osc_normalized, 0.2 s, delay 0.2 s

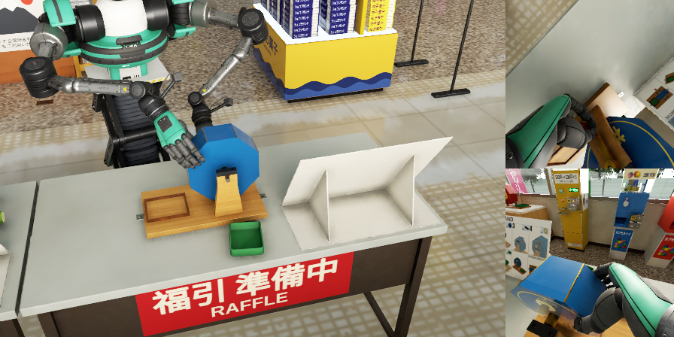R 679 19 201, 12 56 -82, 98 -21 0, 75, tips 15 3 124, 20 92 125, 4 93 125, -13 93 122, -28 89 109. L 574 122 87, 98 -22 0, -4 -16 99, 8, tips 14 -41 124, 21 -50 122, 3 -78 125, -14 -50 120, -28 -80 109. Base. Camera 1804 -356 951, -74 36 -57, 44 90 -1

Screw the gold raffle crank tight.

[0.000, 0.000, 0.000, 0.000, 0.000, 0.000, -0.60, 0.000, -0.044, 0.000, 0.000, 0.026, 0.000, 0.000, 0.013, 0.000, 0.000, 0.013, 0.000, 0.000, 0.006, -0.002, -0.016, -0.012, -0.009, 0.000, 0.000, 0.000, -0.02, -0.001, 0.068, -0.002, 0.000, -0.082, 0.002, 0.000, -0.077, -0.004, 0.021, -0.111, -0.012, -0.012, -0.058, 0.001, 0.000, 0.000, 0.000]
